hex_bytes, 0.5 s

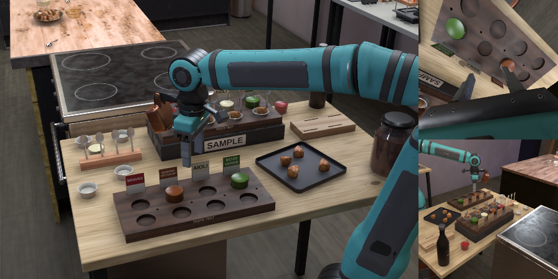R -43 651 1063, -1 100 1, -38 0 -92, 61. Camera 1587, 0 50 87, 100 0 0

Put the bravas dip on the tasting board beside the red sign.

9C825F7F88217708DA710
